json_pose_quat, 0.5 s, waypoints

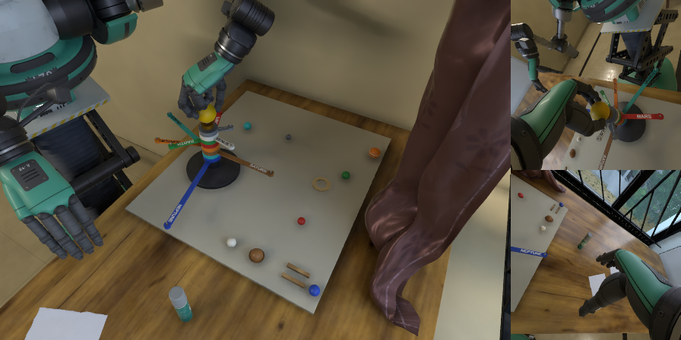R 461 -119 172, 0 0 -100, 100 0 0, 96, tips 15 -12 123, 21 106 124, 4 106 125, -13 107 122, -28 104 102. L 413 210 201, 0 0 -100, 46 89 0, 32, tips 15 -22 124, 24 -70 125, 7 -69 125, -11 -43 56, -22 -41 51. Base. Camera 894 -136 641, -47 49 -74, 72 69 0
{"right": {"position": [0.461, -0.119, 0.172], "rotation": [0.002, -0.707, -0.707, -0.001], "gripper": 0.096, "thumb": [0.015, -0.012, 0.123], "index": [0.021, 0.106, 0.124], "middle": [0.004, 0.106, 0.125], "ring": [-0.013, 0.107, 0.122], "little": [-0.028, 0.104, 0.102]}, "left": {"position": [0.413, 0.210, 0.201], "rotation": [0.001, -0.238, -0.971, -0.002], "gripper": 0.032, "thumb": [0.015, -0.022, 0.124], "index": [0.024, -0.070, 0.125], "middle": [0.007, -0.069, 0.125], "ring": [-0.011, -0.043, 0.056], "little": [-0.022, -0.041, 0.051]}, "base": [0.000, 0.000, 0.000]}

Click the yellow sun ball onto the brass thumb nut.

{"right": {"position": [0.462, -0.119, 0.172]}, "left": {"position": [0.412, 0.211, 0.182], "rotation": [0.003, -0.239, -0.971, -0.003], "gripper": 0.017, "thumb": [0.018, -0.053, 0.114], "index": [0.022, -0.053, 0.121], "middle": [0.006, -0.055, 0.120], "little": [-0.021, -0.041, 0.052]}}
